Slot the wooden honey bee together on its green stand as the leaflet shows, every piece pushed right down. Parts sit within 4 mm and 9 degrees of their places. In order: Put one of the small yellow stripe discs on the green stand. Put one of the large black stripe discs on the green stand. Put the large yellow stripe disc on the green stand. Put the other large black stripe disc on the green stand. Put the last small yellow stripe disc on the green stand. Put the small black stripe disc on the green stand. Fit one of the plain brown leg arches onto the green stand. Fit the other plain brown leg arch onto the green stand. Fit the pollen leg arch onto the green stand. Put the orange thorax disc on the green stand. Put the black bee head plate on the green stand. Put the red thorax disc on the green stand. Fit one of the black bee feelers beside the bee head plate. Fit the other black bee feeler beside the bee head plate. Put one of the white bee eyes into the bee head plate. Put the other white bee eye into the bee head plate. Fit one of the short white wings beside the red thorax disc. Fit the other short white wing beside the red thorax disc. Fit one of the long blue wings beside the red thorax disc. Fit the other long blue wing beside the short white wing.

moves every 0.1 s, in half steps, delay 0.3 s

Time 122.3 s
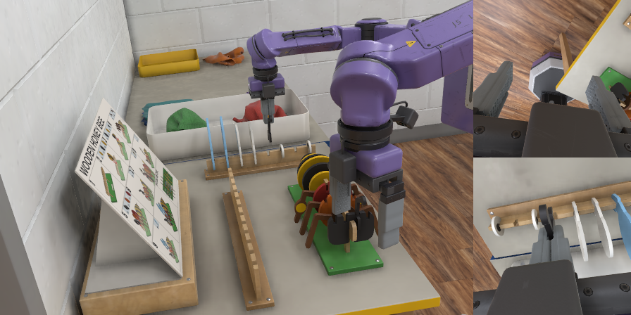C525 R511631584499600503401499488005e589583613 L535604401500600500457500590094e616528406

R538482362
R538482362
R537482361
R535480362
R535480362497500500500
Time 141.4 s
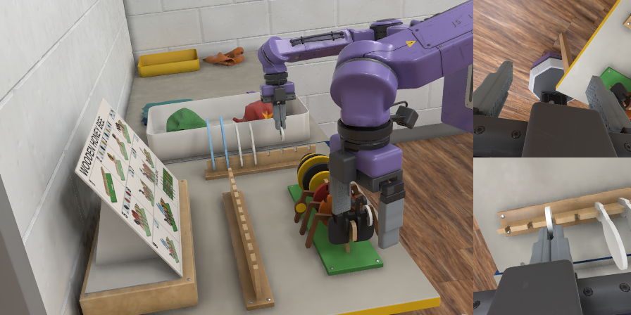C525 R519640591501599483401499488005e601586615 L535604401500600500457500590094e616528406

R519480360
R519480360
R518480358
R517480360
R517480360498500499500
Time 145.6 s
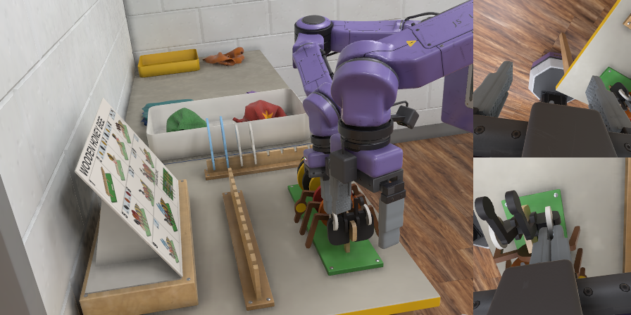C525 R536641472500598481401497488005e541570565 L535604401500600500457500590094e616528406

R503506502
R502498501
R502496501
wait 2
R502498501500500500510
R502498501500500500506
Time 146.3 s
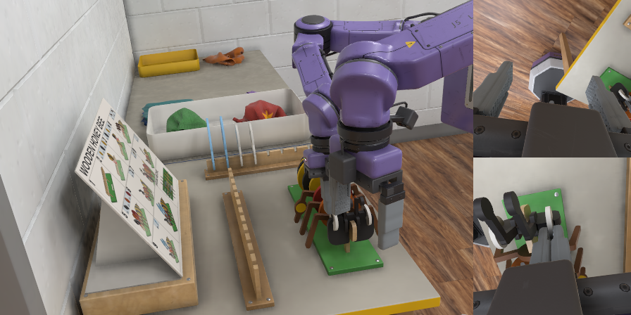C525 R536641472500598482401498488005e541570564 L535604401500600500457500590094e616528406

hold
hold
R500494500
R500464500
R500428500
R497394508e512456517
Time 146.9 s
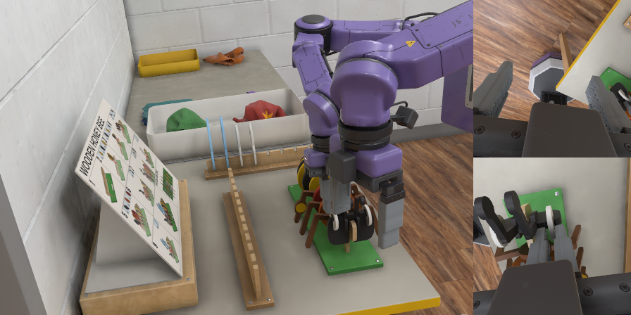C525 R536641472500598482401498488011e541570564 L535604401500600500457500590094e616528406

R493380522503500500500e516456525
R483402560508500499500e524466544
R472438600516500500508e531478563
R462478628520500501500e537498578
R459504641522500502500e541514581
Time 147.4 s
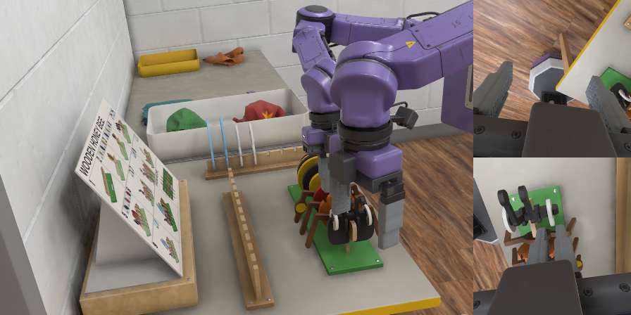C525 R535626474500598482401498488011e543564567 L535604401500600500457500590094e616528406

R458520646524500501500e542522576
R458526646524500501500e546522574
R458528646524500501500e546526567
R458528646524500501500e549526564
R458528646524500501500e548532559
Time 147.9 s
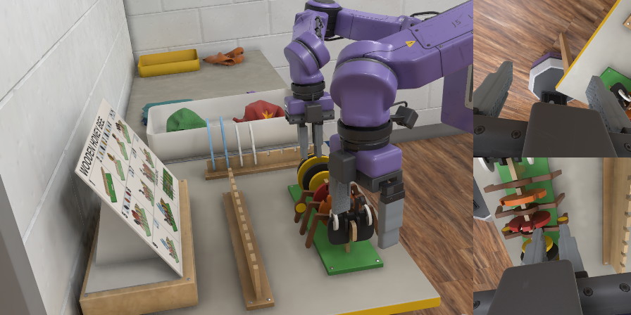C525 R528620498499600494401498488019e550563582 L535604401500600500457500590094e616528406

R458526646524500501500
R458526646526500503500
R458526646526500503500
R457526647526500503500
R457526647524500501500
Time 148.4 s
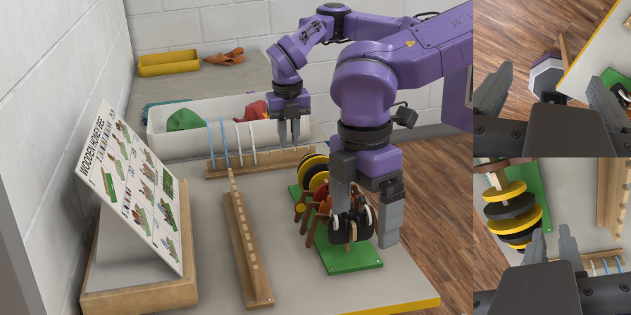C525 R518625527498599510401499488019e560569595 L535604401500600500457500590094e616528406

R457526647524500501500
R459526649524500501500
R459526649526500503500
R458530646526500503500
R462544638524500501500
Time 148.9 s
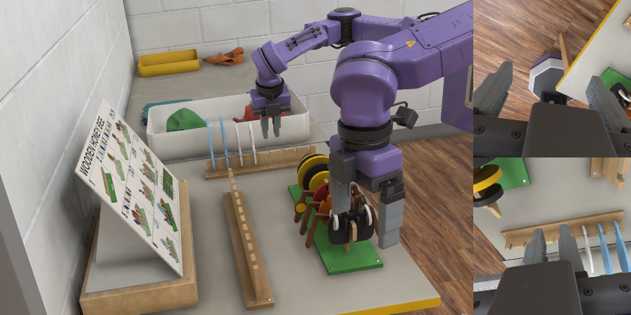C525 R509630557496596526401499488019e569574603 L535604401500600500457500590094e616528406

R465562625522500502500
R474582594517500501500
R484592562
R494580531506498502500
R497562513
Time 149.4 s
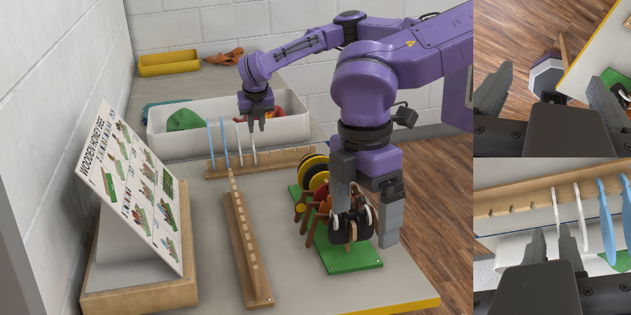C525 R500638586495591542401500488019e574577606 L535604401500600500457500590094e616528406

R499538504
R502524501
R500512500
R500506500
hold
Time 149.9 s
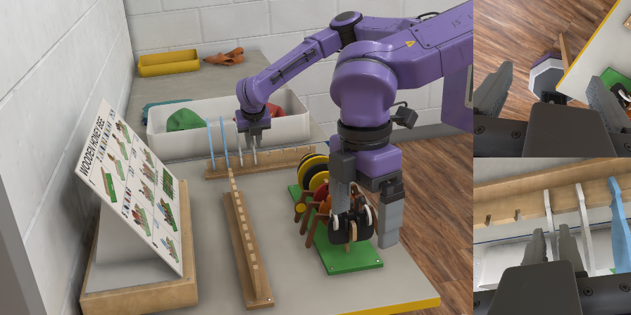C525 R498652594494589546401500488019e572577605 L535604401500600500457500590094e616528406

hold
hold
R500500500500500500481
hold
hold
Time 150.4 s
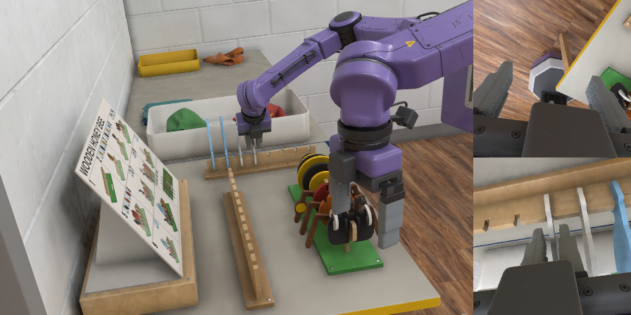C525 R498654594494589546401500487019e572577605 L535604401500600500457500590094e616528406

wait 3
R500466500
R501432498
R505398491
R512384479
R525394449
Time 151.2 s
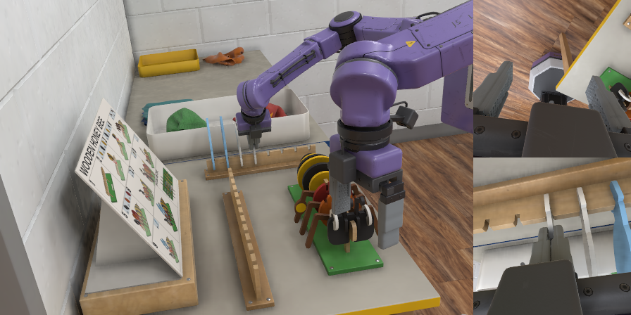C525 R498653594494589546401500487005e572577605 L535604401500600500457500590094e616528406

R539414421
R551442397
R556462384503500500500
R560476379
R563482376
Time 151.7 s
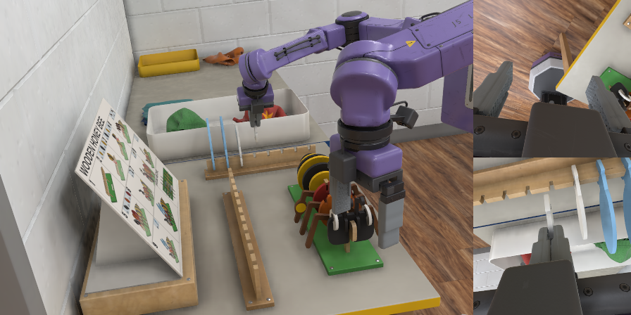C525 R501632587493589546401499487005e575577607 L535604401500600500457500590094e616528406

R563486376502502497500
R563486376e439472454
R563486376e437470447
R563486376501500498500
R563484376
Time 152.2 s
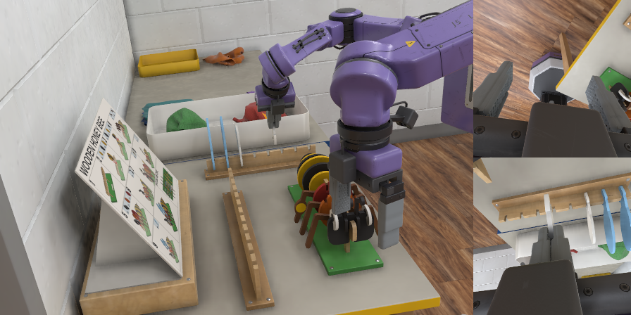C525 R514626562493588547401499487005e569573603 L535604401500600500457500590094e616528406

R563484376503500500500
R564484375
R564484375e440448396
R563486376e447454389
R563490379501500498500e454460384
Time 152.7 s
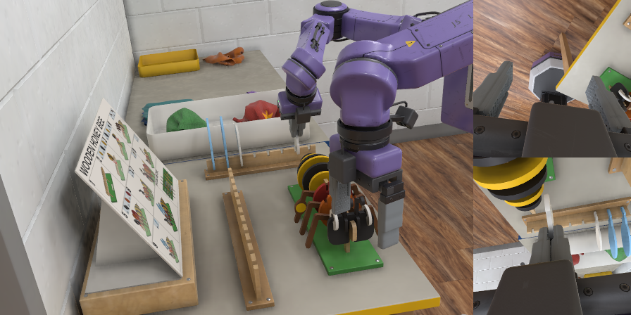C525 R527623537493587548401499487005e555565590 L535604401500600500457500590094e616528406

R557498390e463468386
R550508405e472480401
R535518433e480496428
R521524461e488506454
R509522482e492512481
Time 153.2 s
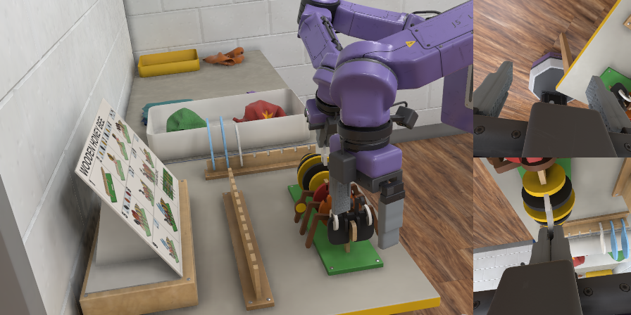C525 R539620512493586550401500487005e545555567 L535604401500600500457500590094e616528406

R504518495e495512493
Re497510498
hold
hold
hold
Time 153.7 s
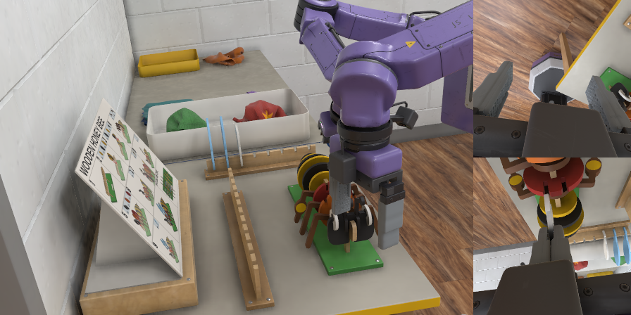C525 R544624503494587550401500487005e542555557 L535604401500600500457500590094e616528406

R500508500500500503500
R500518500
R503530500
R500538500
R500538500
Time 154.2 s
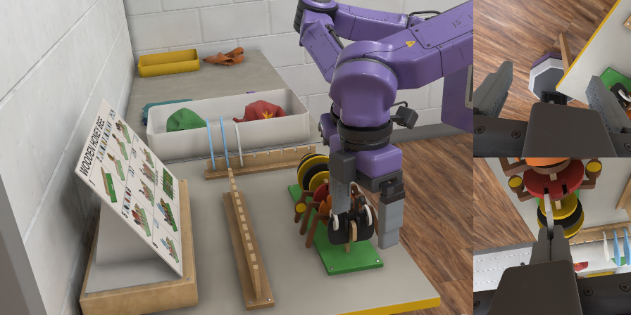C525 R544625503493587550401499487005e542556557 L535604401500600500457500590094e616528406

R500538500
R500540500e493530502
R499540502
R499538502
R500532503
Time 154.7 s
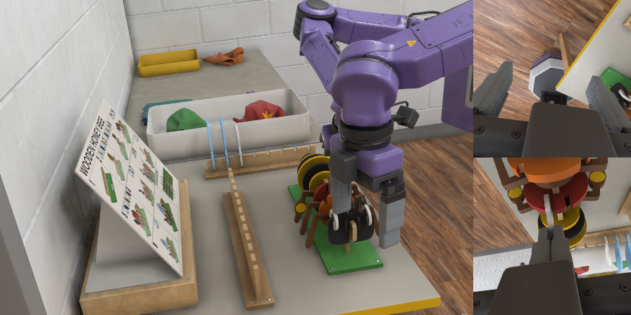C525 R544632503492586550401499487005e541560556 L535604401500600500457500590094e616528406

R500524503
hold
R500516503498500499500
hold
R499514502
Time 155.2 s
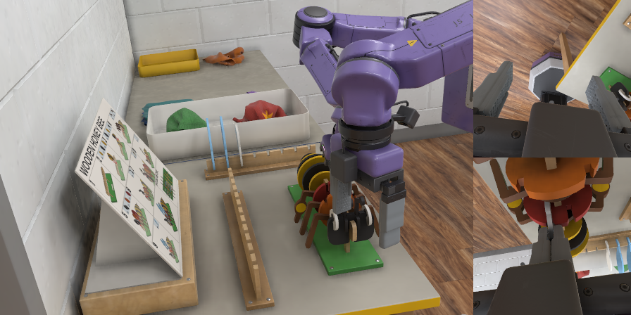C525 R544637503492586550401498487006e540564555 L535604401500600500457500590094e616528406

hold
R499510502
R499504502
R499502502498500499510
R499500502498500499507
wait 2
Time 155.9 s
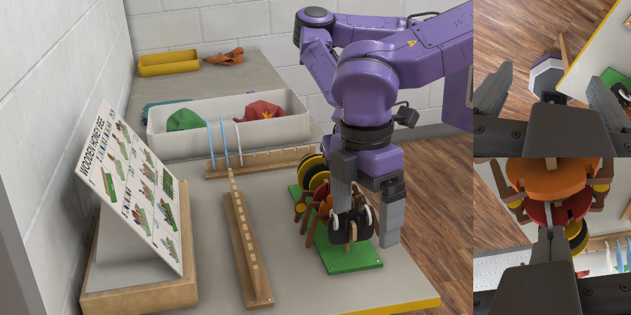C525 R544637503492586550401498487005e540564555 L535604401500600500457500590094e616528406

R501480498
R500448500e508470506
R498412503e516444512
R494384511e524430524
R480390535e530438546
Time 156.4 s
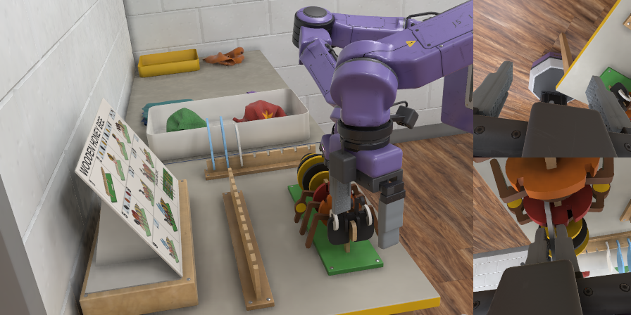C525 R544636503493587549401499487012e540563556 L535604401500600500457500590094e616528406

R461420569e533468577
R441462596500500500507e534506601
R430498613498500499500e537534611
R425518620e539552608
R426528622e543560598
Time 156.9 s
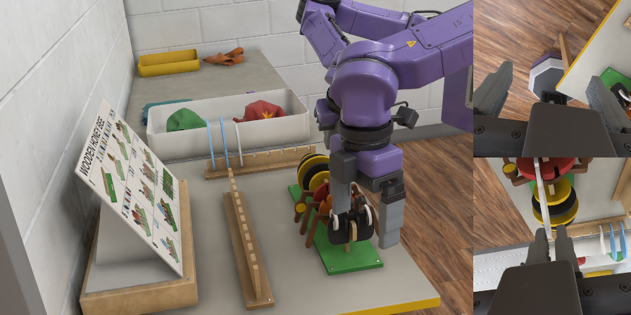C525 R541617508492587549401499487012e545552563 L535604400500600500457500590094e616528406

R427532621e546564590
R427532621500500500500
R427532624
R426532625
R426532625500500500500
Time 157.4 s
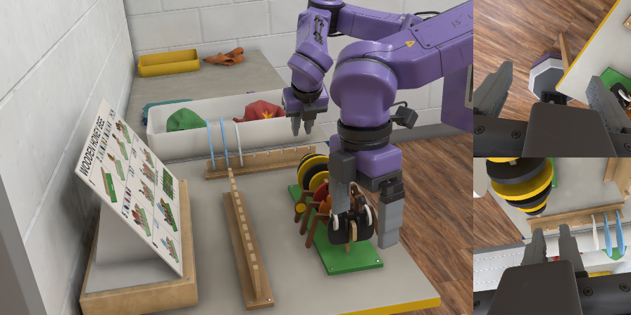C525 R526619531493588548401499487019e553562586 L535604401500600500457500590094e616528406

R426532622
R426532622
R426532622499500502500
R426534622
R426536622
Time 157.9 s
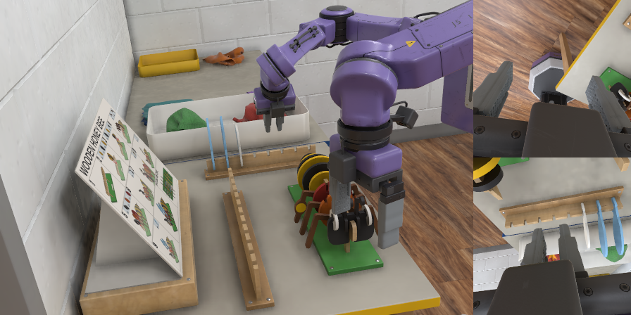C525 R510625556494588547401500487019e563571598 L535604401500600500457500590094e616528406

R430548618
R435566607500500500500
R448584584
R466596555
R483590528
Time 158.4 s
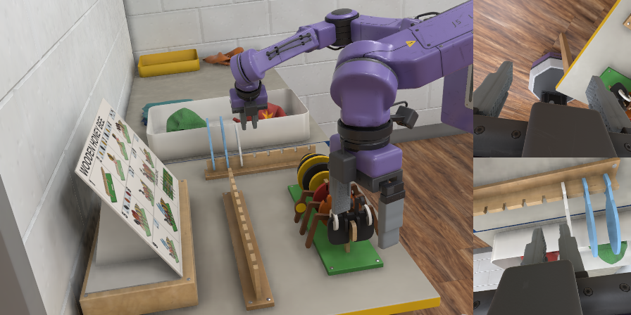C525 R495632581495589546401500488019e567574602 L535604401500600500457500590094e616528406

R494572511
R498550503500498503500
R499530502
R502518501
hold
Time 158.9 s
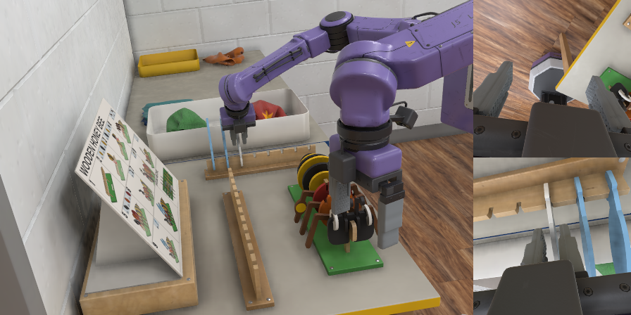C525 R488650592495589546401501488019e564576599 L535604401500600500457500590094e616528406

hold
R500500500
hold
hold
R500500500500500500480
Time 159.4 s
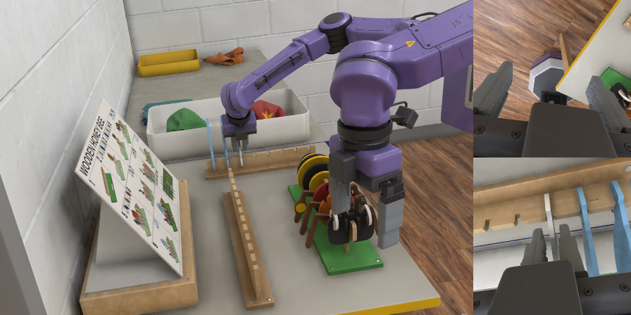C525 R488654592494589545401500488019e563576599 L535604401500600500457500590094e616528406

hold
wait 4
R500468500
R501434498
R505398491
R512384479
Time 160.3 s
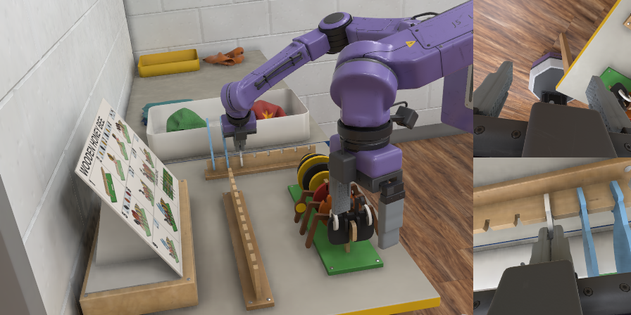C525 R487654592494589545401500488005e563576599 L535604401500600500457500590094e616528406

R527396450
R541418423
R554448400503500500500
R561468388e486496492
R565482380e478496485
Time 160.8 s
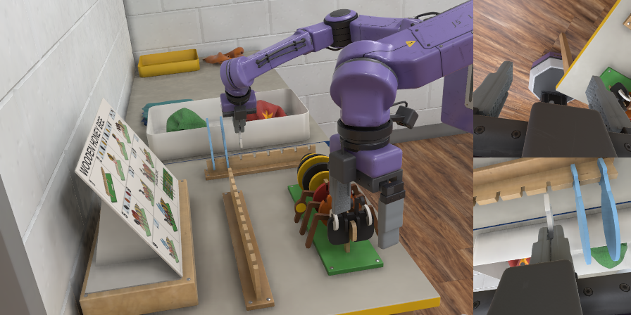C525 R489636589494589545401499487005e567574602 L535604401500600500457500590094e616528406

R566488379501502498500e470494476
R566490379
R566492379501500498500
R567492377
R569492378503500500500
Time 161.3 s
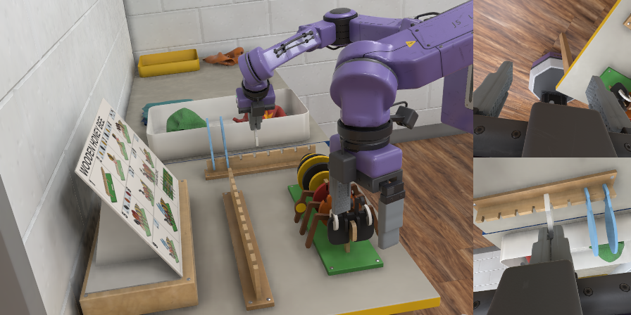C525 R502628567493588546401499487005e565573600 L535604401500600500457500590094e616528406

R569490378
R567492380e446462426
R567492380501500498500e447464419
R566492379e448464411
R569492378501500498500e452462400
